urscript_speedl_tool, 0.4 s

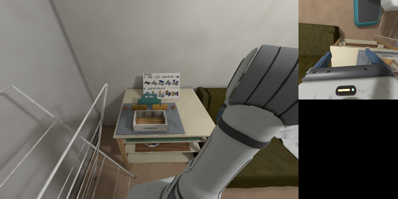R 424 433 395, 0 100 0, -98 0 -18, 110. Base. Camera 783, 0 62 79, 100 0 0

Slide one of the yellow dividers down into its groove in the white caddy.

speedl(in_tool([0.000, 0.000, 0.000, 0.00, 0.00, 0.00]), a=5)
rq_move(0)
set_base([0.218, -0.014, -0.433])
